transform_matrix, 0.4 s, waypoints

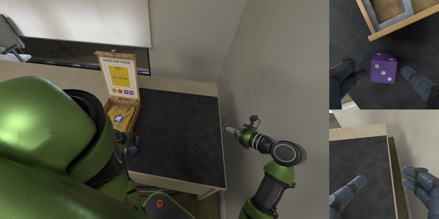R 563 -32 284, 69 33 -64, 43 -90 0, 62, tips 0 -40 145, 12 39 147, -12 39 147. L 256 399 40, 0 0 -100, 100 -6 0, 55, tips 0 36 145, 12 -36 146, -12 -35 146. Base. Head 35 52. Camera 94 44 842, 51 36 -78, 58 -81 0
right matrix: 0.582 0.433 0.689 0.563 0.278 -0.902 0.331 -0.032 0.764 -0.001 -0.645 0.284; gripper: 0.062; thumb: 0.000 -0.040 0.145; index: 0.012 0.039 0.147; middle: -0.012 0.039 0.147
left matrix: 0.061 0.998 0.000 0.256 0.998 -0.061 0.000 0.399 0.000 0.000 -1.000 0.040; gripper: 0.055; thumb: 0.000 0.036 0.145; index: 0.012 -0.036 0.146; middle: -0.012 -0.035 0.146
base: 0.000 0.000 0.000
head: 0.619 0.900

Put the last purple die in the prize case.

right thumb: 0.000 -0.040 0.146
left matrix: 0.061 0.998 0.001 0.256 0.998 -0.061 0.001 0.399 0.001 0.001 -1.000 0.039; gripper: 0.045; thumb: 0.000 0.028 0.145; index: 0.012 -0.028 0.146; middle: -0.012 -0.027 0.146
head: 0.616 0.901
